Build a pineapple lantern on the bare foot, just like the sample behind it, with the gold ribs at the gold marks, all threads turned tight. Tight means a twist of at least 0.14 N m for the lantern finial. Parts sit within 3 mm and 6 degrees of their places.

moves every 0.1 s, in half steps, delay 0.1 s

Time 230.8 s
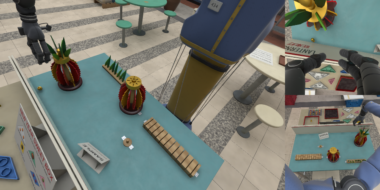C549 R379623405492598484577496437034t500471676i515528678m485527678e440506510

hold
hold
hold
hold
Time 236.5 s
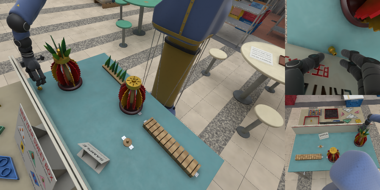C549 R343683420494598483584496446042t500467676i515532678m485531678e391536516

Ri500511500
hold
Ri500511500
Ri500511500
Ri500509500
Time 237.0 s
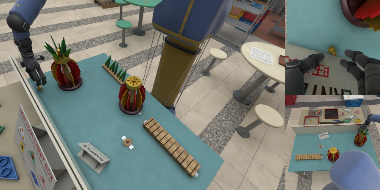C549 R343683420494598483584496446048t500467676i515544679m485531678e391536516

hold
hold
hold
hold
R504510500500506498500
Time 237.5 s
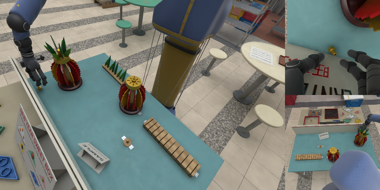C549 R343683420494598483584496446051t500467676i515550679m485531678e391536516

R504524498500512496500
R504530498500512496500
R502524498500508498500
R502520502500504500500
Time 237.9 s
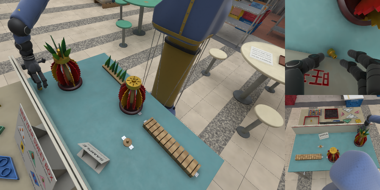C549 R344689420495599484580494440051t500467676i515550679m485531678e392540514

R504514500500502500500e504516480
R506514503e504514480
R504514500
R502514500
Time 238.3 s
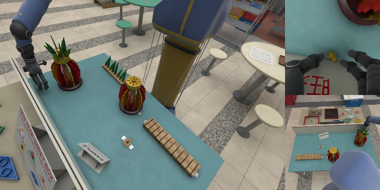C549 R344693420496599484579494439051t500467676i515550679m485531678e392542512

R502514500
R502514500
R504512500
R504506500
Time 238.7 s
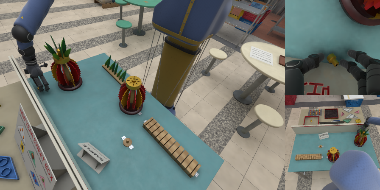C549 R344697419496599484579494439051t500467676i515550679m485531678e393545510

hold
hold
R502502502
R502504502
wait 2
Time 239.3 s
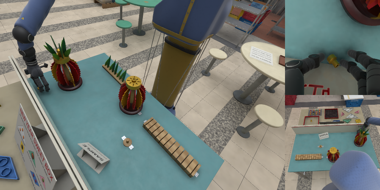C549 R343698420495599484579495439050t500468676i515550679m485531678e393546510

Rt500498501m500493502
Rt500507502m500492500
Rt500508502m500491500
Rm500489498
Rm500490498
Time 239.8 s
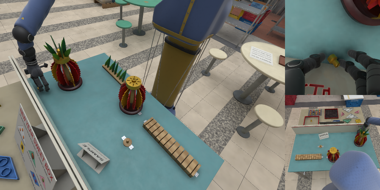C549 R343697420494599485579495439042t500472678i515550679m485524679e393545509

Rm500490498
Rm500490498
Rm500490497
hold
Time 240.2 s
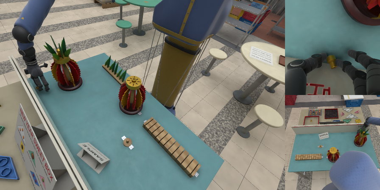C549 R343697420494599485579495439038t500473678i515550679m485517678e393545509

Rm500492498
hold
hold
hold
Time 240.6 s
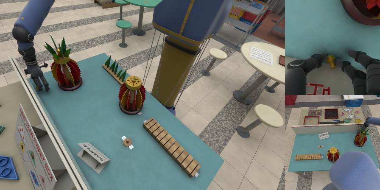C549 R343697420494599485579495439038t500473678i515550679m485516679e393545509

R506496499
R506488501t500503500
R504478500t500504500
R504470500t500506500
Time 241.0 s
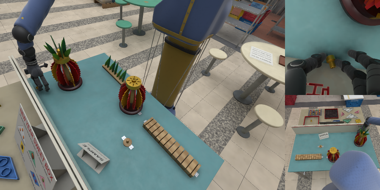C549 R343696420495599485579495439038t500472679i515550679m485515678e393544511

R504468500
R504470500t500507500
R502480500t500506500
Rt500506500m501493497
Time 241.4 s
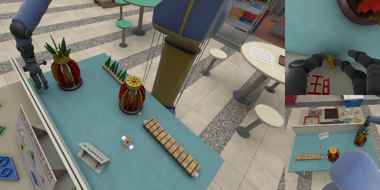C549 R344691420495599484579494439038t500473680i515550679m485515679e392542513

hold
hold
hold
hold
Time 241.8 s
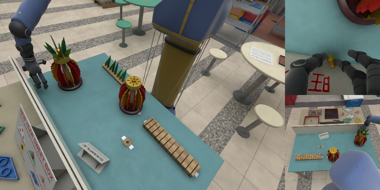C549 R343691420495599484579494439037t500473681i515550679m485516679e392542513

R504472500504500500500
R504450500508500499500e501476476
R502436498508500497500e501468474
R502436498508500497500e501470474
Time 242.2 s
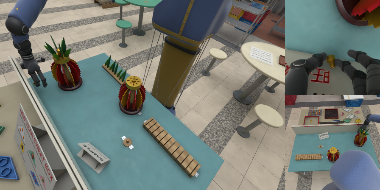C549 R344683420497599488579495439037t500473681i515550679m485516679e392536511

R502436500510500497500e503476474
R504438498510500497500e501488474
R509438489510500497500e505498474
R518444480510500497500e506494460
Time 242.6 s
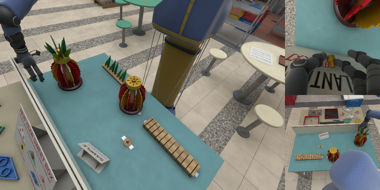C549 R344671419498600494579498439037t500473681i515550679m485516679e392531509

R534462466e507494453
R546478451504500498500e508498445
R554492446
R555494444502500500500
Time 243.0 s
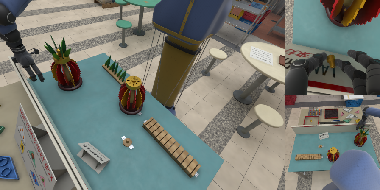C549 R353666410500600498579499439037t500473681i515550679m485516679e393529501

R552494445502500500500
R554496446
R556496446502500500500
R558496448e514510445
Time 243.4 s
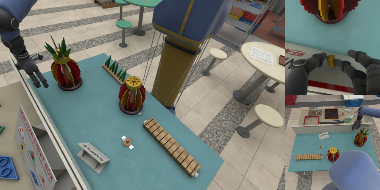C549 R364666398500600499579500439037t500473681i515550679m485516679e396530492

R564498451e514506449
R569498457
R574500470
R581502481
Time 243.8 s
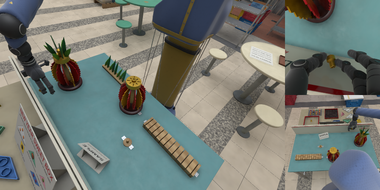C549 R376666389500600500579500438037t500473681i515550679m485516679e398530486

R583504493500500498500
R586506502e501508490
R586506506
R588504506500502500500
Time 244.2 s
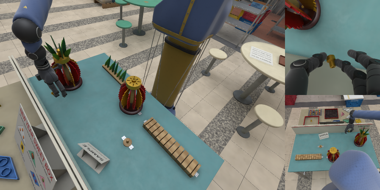C549 R393668388500600500579500439037t500473681i515550679m485516679e398531485

R586504508
R588506508
R586506508
R586506508e506510483
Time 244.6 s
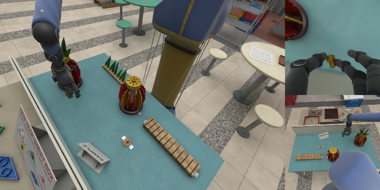C549 R411670389500600500578500438037t500473681i515550679m485516679e398533485

R586506506
R586506506
R580516507
R574524506
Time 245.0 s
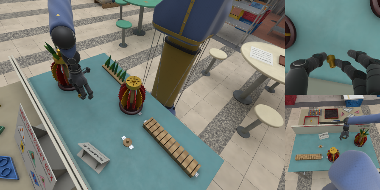C549 R431673390500600500578500438037t500473681i515550679m485516679e400536481

R558538504
R540546502e510534483
R524552505e510534485
R514550502e510534487
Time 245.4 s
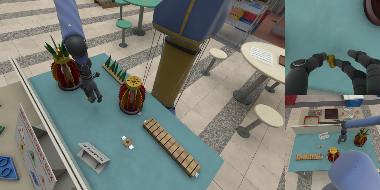C549 R440683391500600500578500438037t500473681i515550679m485516679e402543477

R506548501e507532495
R502542502e507530495
R502522500
hold
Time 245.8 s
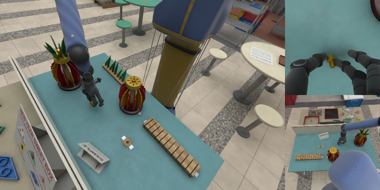C549 R440692391500600500578500438037t500473681i515550679m485516679e403547475

hold
hold
hold
R502504500500502500500
R502512500
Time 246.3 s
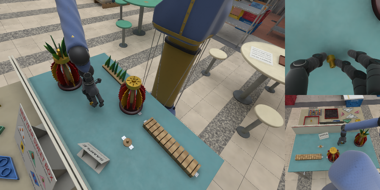C549 R440692391500600500578500438037t500473681i515550679m485516679e403548475

R504514500
R504510500
R502508500
R502506500
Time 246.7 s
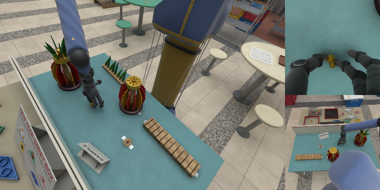C549 R440695391500600500578500437037t500473681i515550679m485516679e404550475

hold
hold
hold
Rt500490499m500507499
Rt500493498m500506499
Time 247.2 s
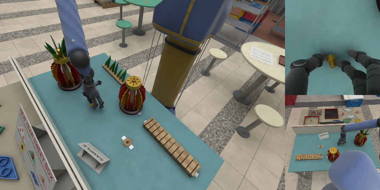C549 R440696391500600500578500437038t500473681i515550679m485516679e404551475

Rm500506499
Rt500492498m500508500
Rt500491498m500509501
Rt500493498m500510501
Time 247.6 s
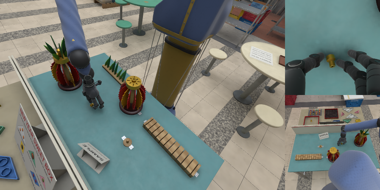C549 R440696391500600500578500437049t500465679i515550679m485522677e404551475

Rt500497499m500510501
Rt500500499m500510500
hold
hold
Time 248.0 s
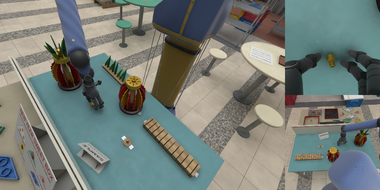C549 R440696391500600500578500437061t500459677i515550679m485534678e404551475

Rt500501500
hold
R504492500
R504468500
R502440500
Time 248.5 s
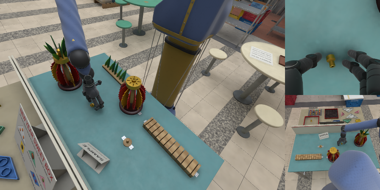C549 R440696391500600500578500437062t500460677i515550679m485538678e404551475

R502424500e489456511
R500418500e491452505
R503410490500504500500e494448501
R504404480502510500500
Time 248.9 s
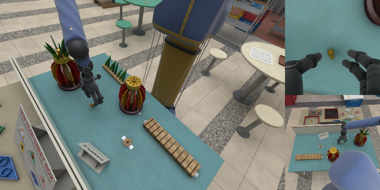C549 R440682391500600499578500437062t500460677i515550679m485538678e402542477

R506398462502520500500
R508392451502526500500
R508390443502528500500
R509390441502530500500
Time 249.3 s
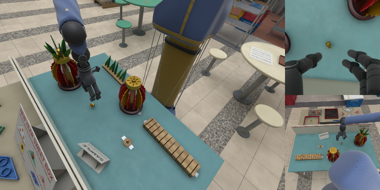C549 R441661384500600499569500428062t500460677i515550679m485538678e402531475

R507392440500532500500e518444464
R509390441500532500500
R508390443502530500500
R508396445502528500500e525454460
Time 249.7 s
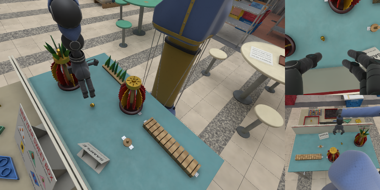C549 R442638371500600499551499414062t500460677i515550679m485538678e405520468

R507414455500524500500e528434463
R508434465500518500500e530426467
R504462482500510500500e520452480
R503484494
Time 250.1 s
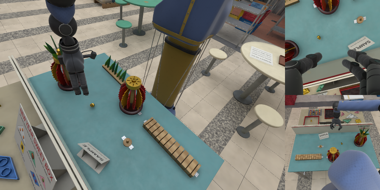C549 R443620361500600500534500406062t500460677i515550679m485538678e411506461

hold
hold
hold
hold
